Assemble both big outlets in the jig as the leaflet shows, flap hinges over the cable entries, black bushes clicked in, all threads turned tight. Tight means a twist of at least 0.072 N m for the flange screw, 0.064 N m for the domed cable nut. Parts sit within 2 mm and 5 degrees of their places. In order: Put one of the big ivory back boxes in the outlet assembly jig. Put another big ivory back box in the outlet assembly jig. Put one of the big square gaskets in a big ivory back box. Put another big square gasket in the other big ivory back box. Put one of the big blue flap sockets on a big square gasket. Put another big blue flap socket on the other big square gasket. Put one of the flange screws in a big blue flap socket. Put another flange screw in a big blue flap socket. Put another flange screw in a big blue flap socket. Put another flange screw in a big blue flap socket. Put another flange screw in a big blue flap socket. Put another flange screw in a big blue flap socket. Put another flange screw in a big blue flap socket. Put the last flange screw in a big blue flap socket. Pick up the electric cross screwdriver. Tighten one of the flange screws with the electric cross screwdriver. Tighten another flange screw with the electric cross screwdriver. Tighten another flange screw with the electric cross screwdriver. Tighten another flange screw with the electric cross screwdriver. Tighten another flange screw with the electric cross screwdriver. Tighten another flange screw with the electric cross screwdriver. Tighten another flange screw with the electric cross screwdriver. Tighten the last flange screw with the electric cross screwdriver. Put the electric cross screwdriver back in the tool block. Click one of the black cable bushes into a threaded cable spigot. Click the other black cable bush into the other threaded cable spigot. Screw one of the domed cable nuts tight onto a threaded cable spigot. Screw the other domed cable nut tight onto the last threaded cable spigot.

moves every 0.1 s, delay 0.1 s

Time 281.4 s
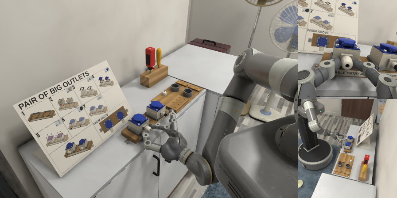C536 R503655410429498571569479569024t500474676i530624657m500521679r470625657e591584414

R501500501537492462500t500505500m500494500
R500499501523494476500t500505500m500494500e466468504
R500501501505499495500t500505500m500494499
R499502499484505517500t500502499
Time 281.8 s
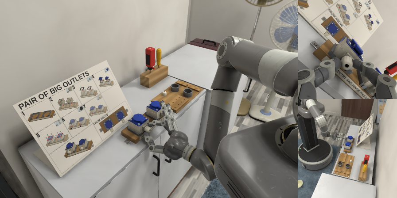C536 R503655410423500563543426552022t500475676i530624657m500520679r470625657e575573416

R499502499468509534500t500505498i500497503m500490496r500498502
R500501500459507538500t500508497i500493506m500484494r500494505e543523495
R500501500459501535500t500509497i500493506m500483493r500491508
R500501500475499522500t500509497i500492506m500483493r500492507
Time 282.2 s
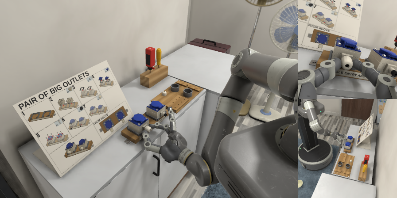C536 R503655410430499571571486569020t500476676i530620661m500519679r470621661e589584414

R501501500491499507500i500492506r500492506
R500501500i500492506r500492506
Ri500492505
Ri500492505
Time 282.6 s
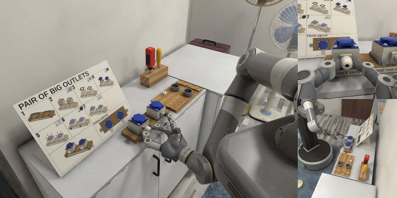C536 R502655410429501570570505571019t500476675i530611668m500519678r470609670e594583414

Rt500507498i500495503m500488496
R500500500501500500500t500502500i500502499m500496499
R500500500504501498500t500499500i500505497m500501500
R501501500520501485500t500498500i500505497m500502500e487499501
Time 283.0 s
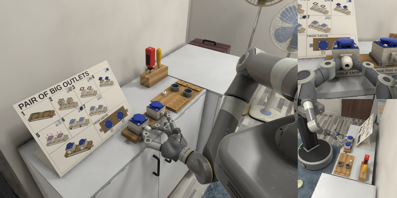C536 R503655410429501571571504571021t500475676i530607670m500520679r470609670e593583414

R501502500536501470500t500497500m500503500
R500501500541496463500t500497500e462477506
R500500501536492463500t500505500i500514489m500493499r500516487
R500500501522494476500t500505500m500493499
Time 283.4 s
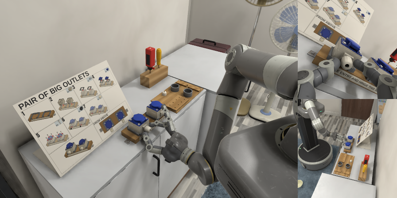C536 R503655410425497567554440558026t500473676i530611668m500522679r470609670e583580415

R500501500504499495500t500505500i500511491m500493499
R499502499484505517500t500503499m500494498e520515499
R498503499468509534500t500508497i500496503m500485494r500501499
R499502500459506538500t500514494i500493506m500476489r500496503e542524494
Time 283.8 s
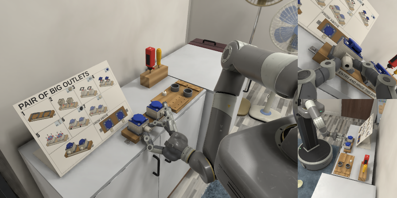C536 R503655410427497568558445560020t500476676i530624658m500520679r470621660e579577416

R500501501459501535500t500511496i500495504m500480492r500496503
R500500501475499521500t500503499i500502499m500494498r500501499
R501501500494499505500t500498501i500505496m500502501r500506495
R500501499518500486500t500497501i500505496m500503501e485496502
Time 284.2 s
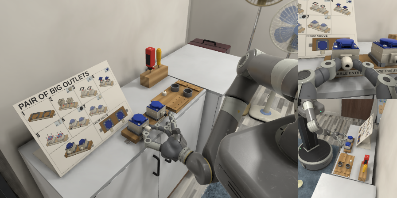C536 R503655411430500571571504570020t500476675i530620661m500519679r470615666e594584414

R500502500536501470500t500496500m500504500r500506495
R500501501541496462500t500496500m500504500e461474507
R501500501537491462500t500505500i500501499m500492499r500507494
R500500501523494476500t500505500m500492499
